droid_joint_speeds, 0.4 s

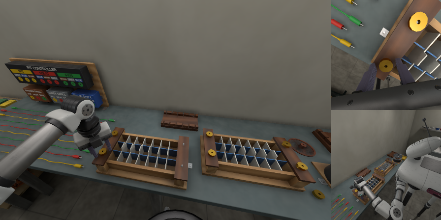R joints -112 95 78 119 80 98 125, 495 325 958, 0 0 -100, 73 -69 0, 44. Torso joints 606. Base. Camera 254 16 1409, 77 15 -63, 19 -98 0

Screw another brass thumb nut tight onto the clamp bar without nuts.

[0.18, 0.33, -0.04, 0.03, -0.31, -0.14, -0.50, 0.60, 0.001, 0.000, 0.000, 0.000]
